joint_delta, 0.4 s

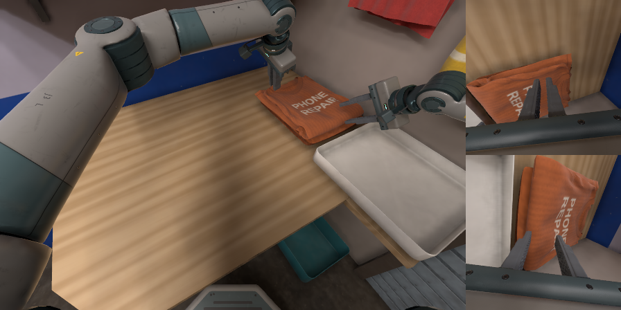R joints 85 72 -90 113 -113 45 -69, 680 -386 913, 65 24 -72, 62 37 69, 50. L joints 96 -1 -89 66 77 -74 7, 763 -145 970, 39 -19 -90, 83 49 26, 13. Torso joints 629. Base. Head 0 50. Camera 133 -3 1349, 64 0 -77, 0 -100 0

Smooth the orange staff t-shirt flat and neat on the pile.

R467507477494461412519500 L493516500521496507503500 B500500500
